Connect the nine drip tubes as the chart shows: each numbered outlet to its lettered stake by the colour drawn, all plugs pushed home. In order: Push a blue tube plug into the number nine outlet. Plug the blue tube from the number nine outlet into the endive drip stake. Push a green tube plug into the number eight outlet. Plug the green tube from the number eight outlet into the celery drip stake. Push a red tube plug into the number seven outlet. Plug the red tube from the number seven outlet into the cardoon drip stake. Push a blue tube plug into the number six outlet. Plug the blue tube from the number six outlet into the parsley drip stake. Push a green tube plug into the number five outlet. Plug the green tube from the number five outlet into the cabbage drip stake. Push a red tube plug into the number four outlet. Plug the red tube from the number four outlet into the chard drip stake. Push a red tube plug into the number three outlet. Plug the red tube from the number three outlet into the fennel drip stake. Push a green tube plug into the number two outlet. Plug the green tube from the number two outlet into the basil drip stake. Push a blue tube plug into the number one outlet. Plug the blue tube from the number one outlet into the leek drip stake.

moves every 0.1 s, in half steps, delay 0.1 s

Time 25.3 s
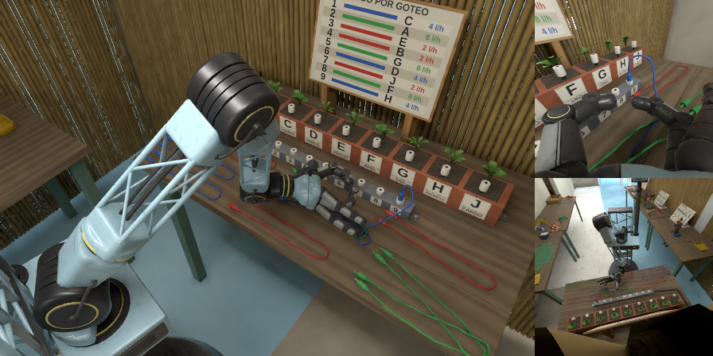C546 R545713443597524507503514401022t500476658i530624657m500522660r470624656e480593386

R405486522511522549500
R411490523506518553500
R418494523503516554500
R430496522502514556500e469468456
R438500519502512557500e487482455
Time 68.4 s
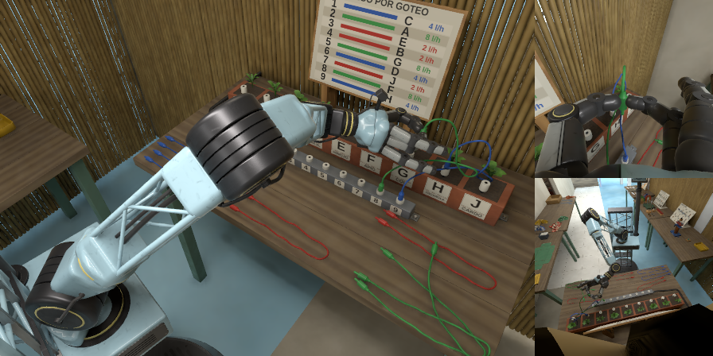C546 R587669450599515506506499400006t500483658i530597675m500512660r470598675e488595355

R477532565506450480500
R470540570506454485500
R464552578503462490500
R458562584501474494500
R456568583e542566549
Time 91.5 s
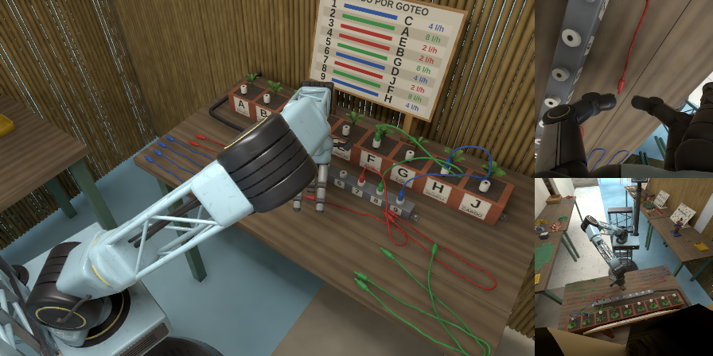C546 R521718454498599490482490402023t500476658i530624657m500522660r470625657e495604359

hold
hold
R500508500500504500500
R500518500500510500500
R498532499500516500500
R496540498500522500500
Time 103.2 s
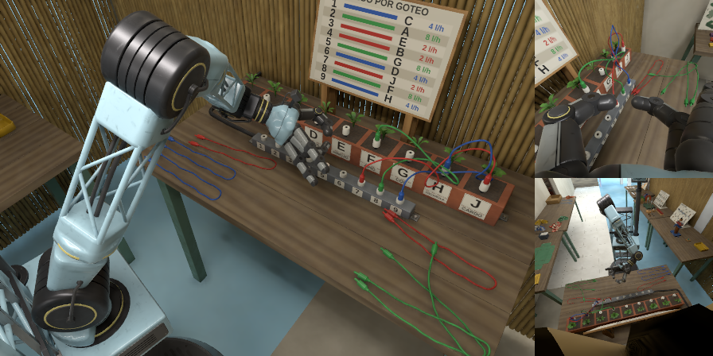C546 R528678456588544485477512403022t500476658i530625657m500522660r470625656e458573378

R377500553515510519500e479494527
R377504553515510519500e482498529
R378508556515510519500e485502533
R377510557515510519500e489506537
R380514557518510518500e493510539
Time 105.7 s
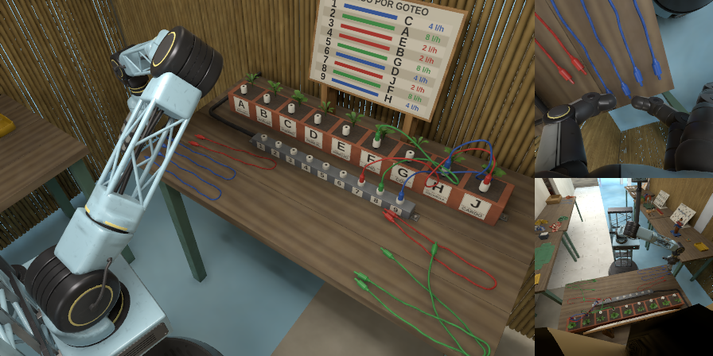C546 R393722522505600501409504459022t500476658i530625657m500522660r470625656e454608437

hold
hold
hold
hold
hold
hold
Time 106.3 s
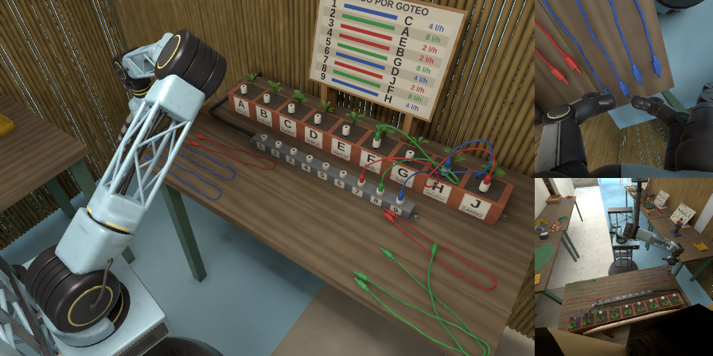C546 R393723522503600501409503459022t500476658i530625657m500522660r470625656e455609437

R507500508503498499500
R516498517505492498500
R532496535509486496500e514510496
R545494551514480496500
R558494566518472496500
R565492575522468493500
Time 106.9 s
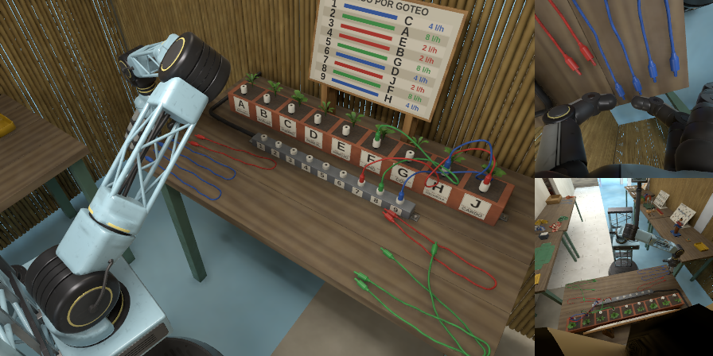C546 R400723531505599509415509449022t500476658i530625657m500522660r470625656e459612436

R564492572522470493500
R557494564519474494500
R548498555516478495500
R539504546514482494500
R525516529511488497500
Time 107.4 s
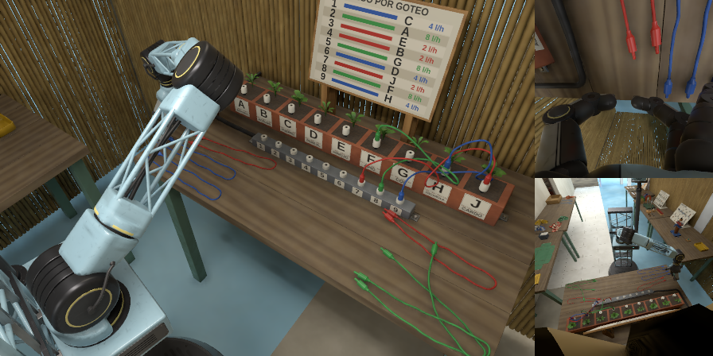C546 R415721548506597525430522432022t500476658i530625657m500522660r470625656e464616436

R514528516507492499500
R506528505
R502520501
R498512499
R501510503
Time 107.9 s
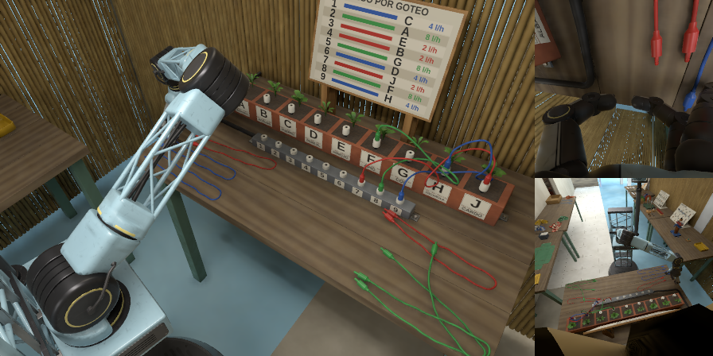C546 R418727551505595529434525429022t500476658i530625657m500522660r470625656e465619437

R507506508
R512502515
R521500525
R526498532
R522486527
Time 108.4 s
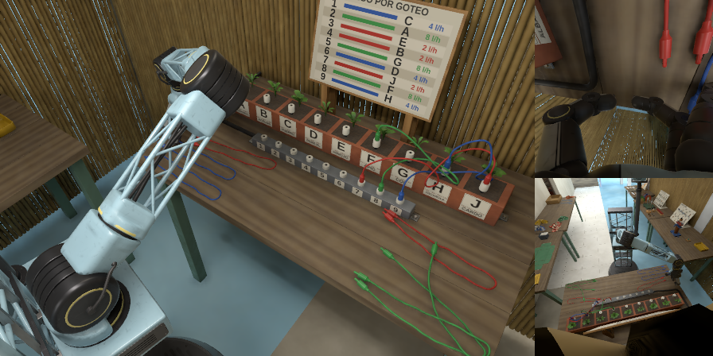C546 R420728554505595529434525430022t500476658i530625657m500522660r470625656e466621438

R510474515
R500464500500500500500
R493462492497500501500
R482472479492498503500
R470486466486496504500
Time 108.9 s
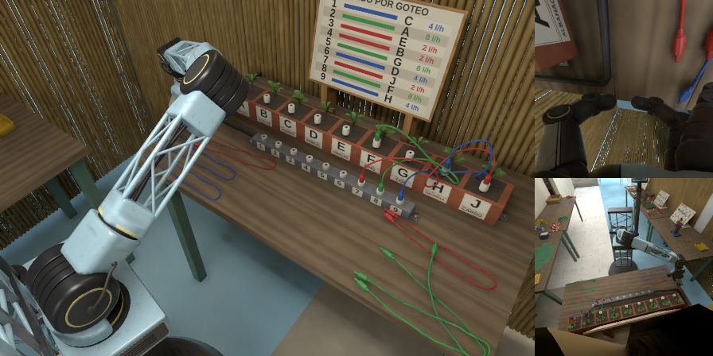C546 R422722557505596529434525429022t500476658i530625657m500522660r470625656e465621438

R458500451481494506500e501504503
R447506438477494506500e502510505
R440510430473494508500e498510508
R434510427472494510500e494510511
R436510428472492510500e495514513
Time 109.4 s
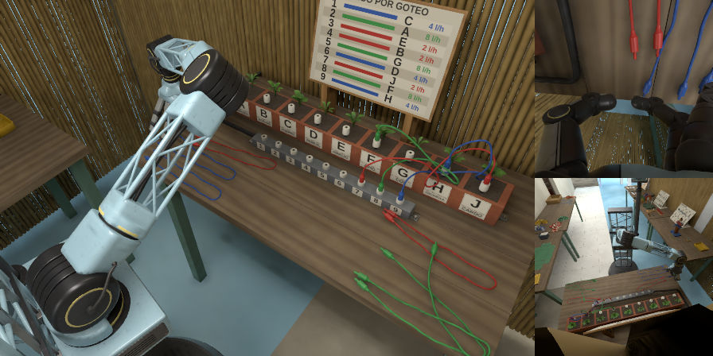C546 R411721544499599513436509423022t500476658i530625657m500522660r470625656e465621438

R438510429472492510500
R445510437473494508500
R455510447478496507500
R467506464484496505500
R481504476489498503500
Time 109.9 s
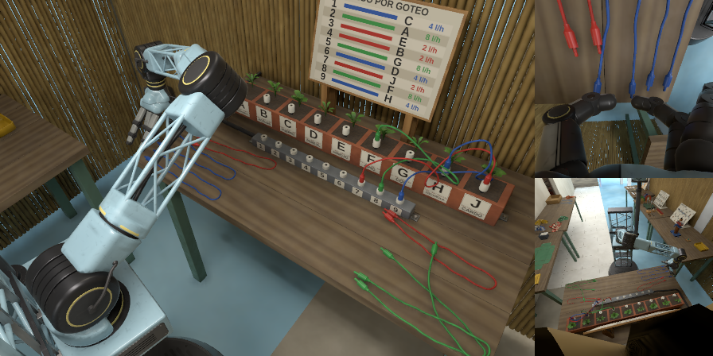C546 R395724526491599490441486420022t500476658i530625657m500522660r470625656e463624441

R490502488
hold
hold
hold
hold
hold
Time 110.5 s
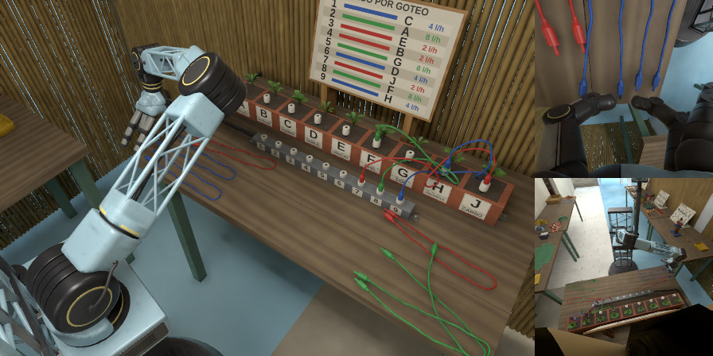C546 R393724524490599486442483421022t500476658i530625657m500522660r470625656e463625442

hold
R500508500500498500500
R498518499
R498532499500498500500
R498542499500498500500
R499542497
R499534497
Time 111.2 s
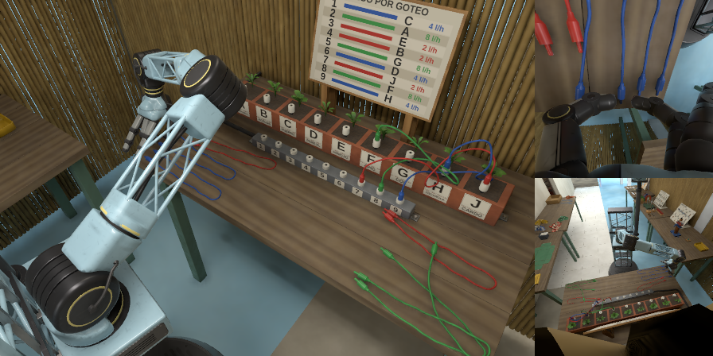C546 R393732524490598486443483420022t500476658i530625657m500522660r470625656e463629444

R500522500
R500514500
R500506500
hold
hold
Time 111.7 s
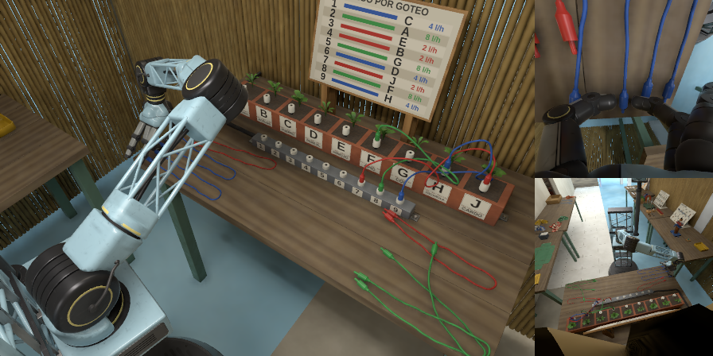C546 R393736523490599486443483420022t500476657i530625657m500522660r470625656e464630445

R500504500m500498500
Rt500503500m500495500
R500504500
Rt500504501m500495500
Rm500495500
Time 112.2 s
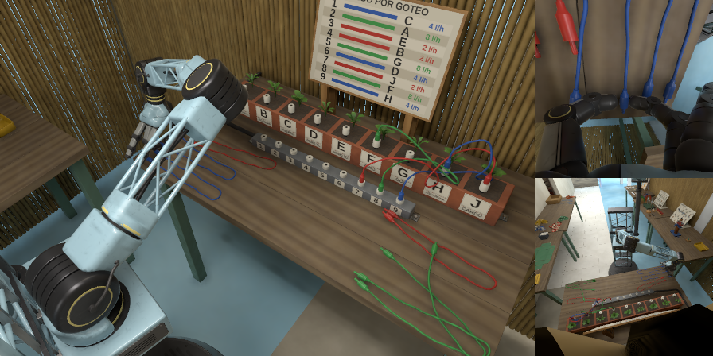C546 R393736524490599486443483420016t500479657i530625657m500518660r470625656e463630445

Rt500503501m500495500
Rt500503501m500495500
Rt500499501m500499500
Rt500501499i500499501m500495497r500497503
Ri500497503r500494505
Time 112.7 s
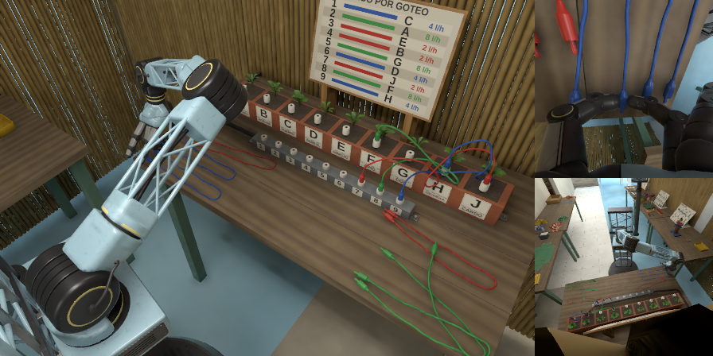C546 R393736524490599486443483420010t500481658i530625657m500514661r470625656e463630445

Rt500503499i500496503m500494497r500493506
Ri500496503m500495498
R501500498i500497502r500496503
R505488491497498496500i500495504r500497503
R510470481494494490500r500497502
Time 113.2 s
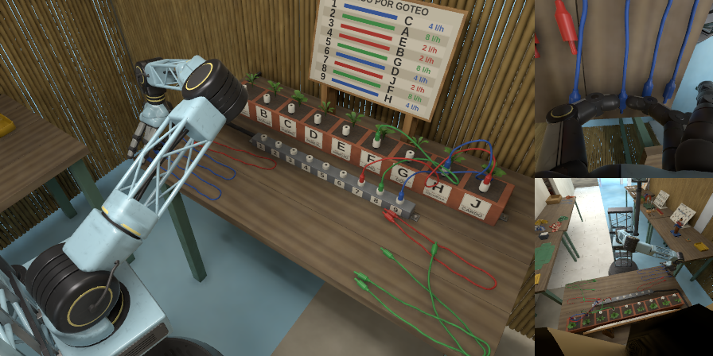C546 R393736523491599485443483419007t500482657i530619662m500512659r470617663e463630445

R521452457491488479500
R534442432487482468500t500503499i500497502m500495498r500501499e471434482
R544438412486480463500t500504498i500497502m500494497e468424474
R551438403485480460500i500496503m500493497r500506496e468420467
R558440399486482459500t500505498i500496503m500492497r500503497e469418461
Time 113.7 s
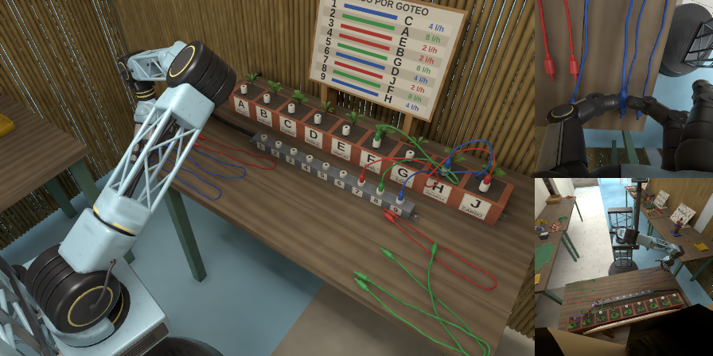C546 R403722505519595477452488413007t500482657i530613666m500512660r470615666e457613438

R558442397486482459500i500496503m500491496r500501499e470422457
R561446397486486461500t500506497i500496502m500490495r500499501e475426453
R565450398487488464500t500507496i500497502m500489494r500494504e478430448
R569450399489490465500t500508496i500497502r500495504e481432442
R569452399490492468500i500496502m500488494r500497502e482436439
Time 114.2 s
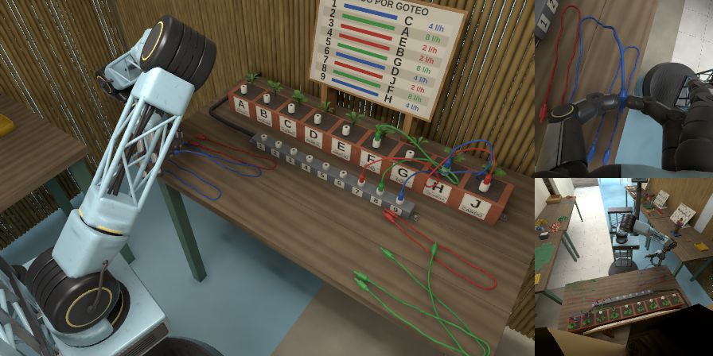C546 R418709481549583473460494408006t500482658i530608669m500512660r470613667e453597427

R573454400491496470500t500509496i500496502m500487493r500497502e484438435
R576456402493498471500t500509495i500496502m500486492r500500499e483442433
R581456402492500473500i500496502r500502499e484446431
R582458403492502473500t500510494i500496502m500485491r500504497e485450429
R587460408491506475500i500495502m500484490e484454431
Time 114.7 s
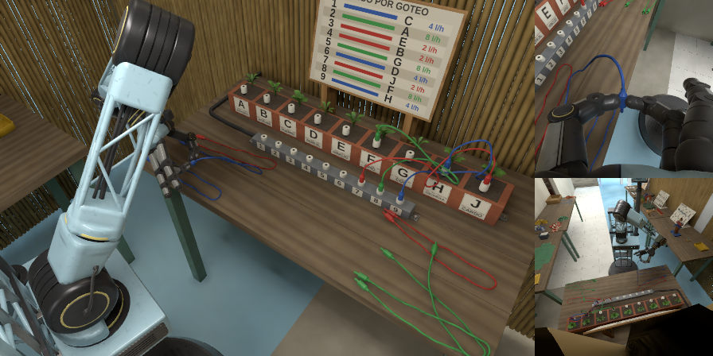C546 R440696453570565470462498407006t500483658i530602673m500512661r470609670e448577405

R589462411492508476500e483460433
R594464416492510476500t500511493i500496502m500483489r500496502e486464436
R597466418492510477500i500497502r500493504e490472443
R604470426492512477500e497480451
R611474432492512477500i500497502r500493504e507488461
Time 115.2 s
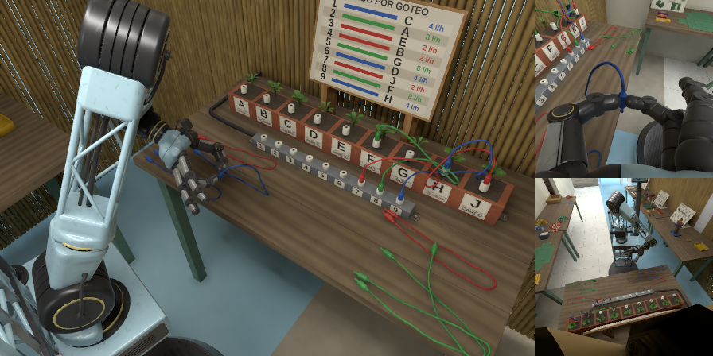C546 R461688433578550462456499410006t500483658i530597675m500512661r470605671e445570391

R617480442489512478500r500494503e519500472
R622484453489508478500e532510483
R626494471490502477500r500496502e546522495
R626502487490494477500r500496502e557532507
R625514507488482476500e564542516
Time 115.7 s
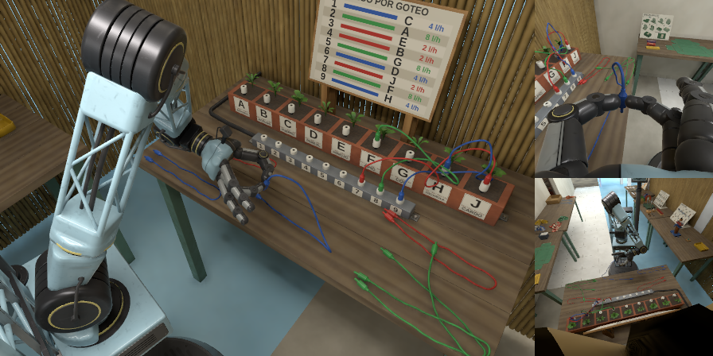C546 R492683421583531453450501413006t500483658i530595676m500512661r470598675e450570384

R619522527490470477500e562544519
R605532542492458477500e559544517
R590536552495450479500e537534524
R576538558496446482500e516524529
R564536563499444486500e503516533
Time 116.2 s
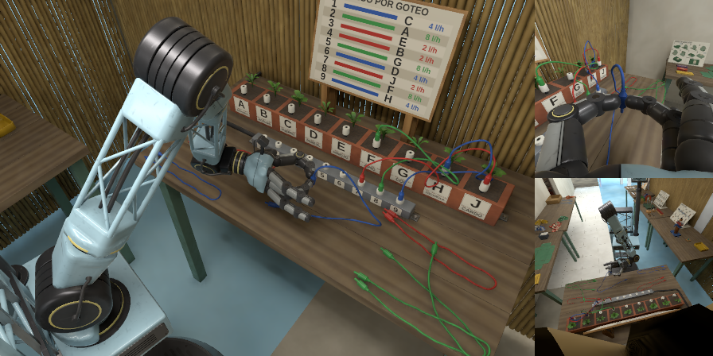C546 R522691432598510483483500401006t500483658i530595677m500512660r470596676e465582390

R555538563499444488500e509518525
R551538563500444491500e512520524
R546542563501446494500e525528517
R545542569501446494500e539536507
R546550576502454496500
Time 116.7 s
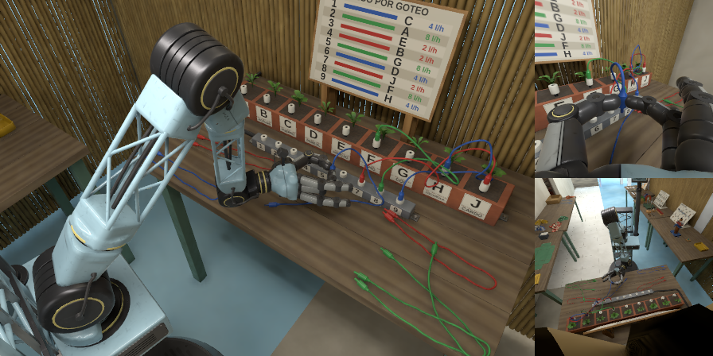C546 R534699448597502525525500403006t500483658i530595677m500512660r470596676e468586396

R546556585501462498500
R537554580501476498500
R530550568500488500500
R521540547
R514530530
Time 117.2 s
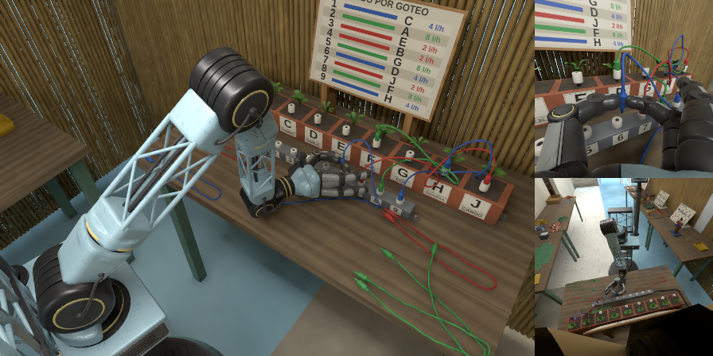C546 R544712467589500546546500411006t500483658i530595677m500512660r470596676e479600401

R507518513
hold
hold
R500500500
hold
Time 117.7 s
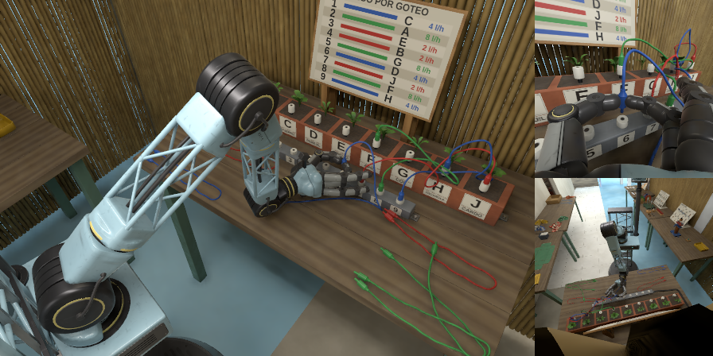C546 R545715470589500546546500411006t500483658i530595677m500512660r470596676e482604403

hold
hold
R500504500
R501508498t500516490i500501499m500476484
R501510498t500518489m500473481
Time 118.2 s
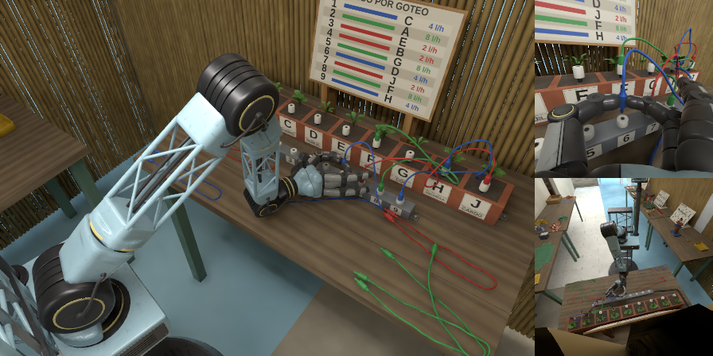C546 R545716470589500546546500411006t500483658i530595677m500512660r470596676e482605404

R501510498m500472480r500499500
R500510500t500518488
R500510500i500499500
R500512500
R498512499
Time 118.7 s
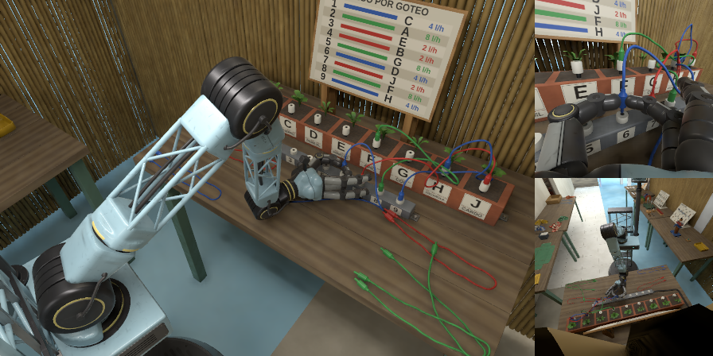C546 R545718469589500546546500411006t500483658i530595676m500512661r470594676e483607404

R500512500
R500510500
R500512500
R500514500
R500514500
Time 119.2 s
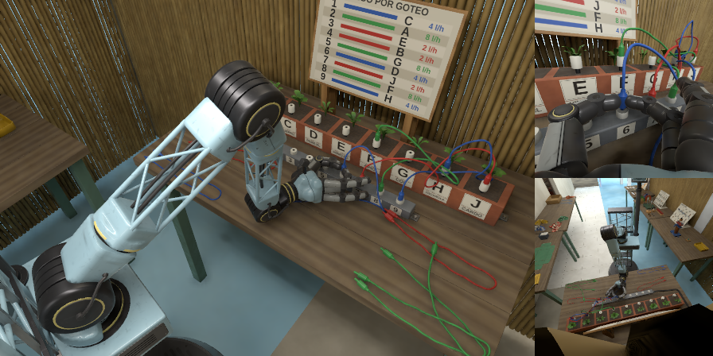C546 R545721469589500546546500411005t500483658i530594676m500512661r470595676e484609405

R500518500
R500520500
R500522500
hold
hold
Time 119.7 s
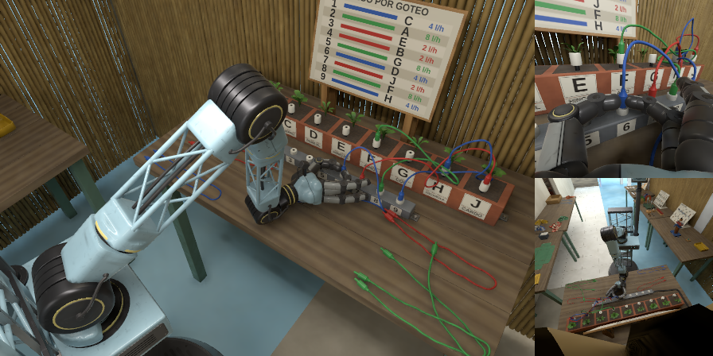C546 R545723469589500546546500411005t500483658i530594676m500512661r470595676e486611406

R500512500t500509495m500484491
R500508500500500500500t500500501m500499500
Rt500499500m500501500
R500506500t500499500
R496502498t500498500m500501500
R490498497i500502499m500501500r500502499
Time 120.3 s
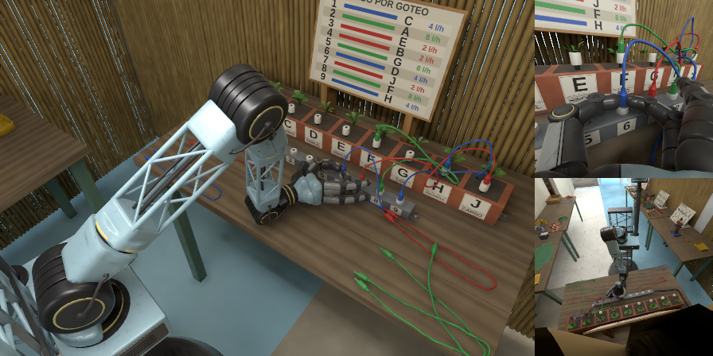C546 R545723469589500546546501411008t500482658i530594676m500513661r470595676e486611406

R478492495497502501500t500494500i500506498m500506500r500506497
R467486494497508505500t500490500i500517491m500509499r500516491
R456478493496516512500t500492499i500518490r500520488
R451472490492526519500t500497500i500516490m500504500r500520488
R448470491492532528500t500501500i500514490m500501500r500515489
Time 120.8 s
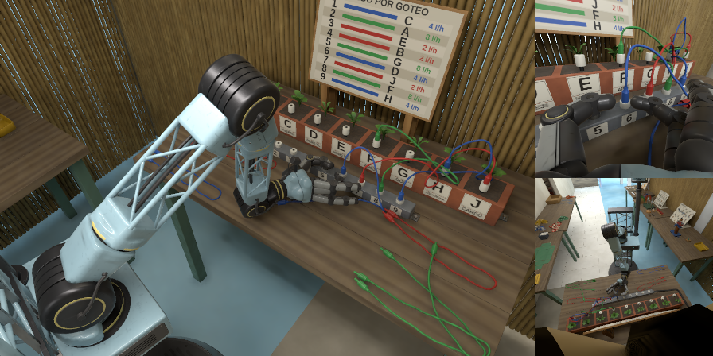C546 R538720467592506539539501408024t500474658i530610668m500521660r470611667e482606406

R448470491493536535500i500511492r500510492
R453470491495538540500i500509493
R455468490496536541500t500501500
R457466487500534543500r500502499
R456466484501532546500
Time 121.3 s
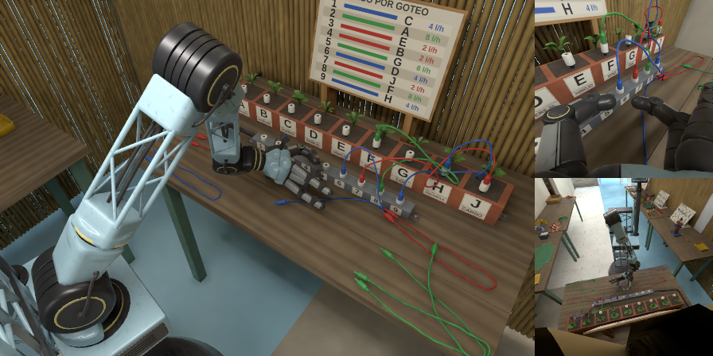C546 R524712463591540507506505400023t500476658i530624657m500522660r470624657e464585399

R456466481502528548500
R457466479503522551500
R465470477501516555500
R471476478498510555500
R482486484498508555500
